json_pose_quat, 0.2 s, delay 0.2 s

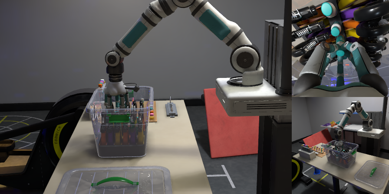R 606 -121 150, 0 0 -100, 95 31 0, 17, tips 0 -15 146, 15 -5 147, 10 14 147, -10 14 146, -16 -5 147. Base. Camera 436 1735 718, 2 -97 -26, -100 -1 -3
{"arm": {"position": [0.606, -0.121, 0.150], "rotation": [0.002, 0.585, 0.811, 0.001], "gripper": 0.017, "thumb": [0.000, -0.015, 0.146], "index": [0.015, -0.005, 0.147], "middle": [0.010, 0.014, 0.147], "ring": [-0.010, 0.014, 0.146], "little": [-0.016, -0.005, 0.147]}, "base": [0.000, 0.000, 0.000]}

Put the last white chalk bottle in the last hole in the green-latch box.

{"arm": {"position": [0.607, -0.120, 0.142], "rotation": [0.002, 0.589, 0.808, 0.001], "gripper": 0.002, "thumb": [0.000, -0.005, 0.141], "index": [0.000, 0.000, 0.137], "middle": [0.000, 0.000, 0.137], "ring": [-0.002, 0.003, 0.139], "little": [0.000, 0.001, 0.138]}}
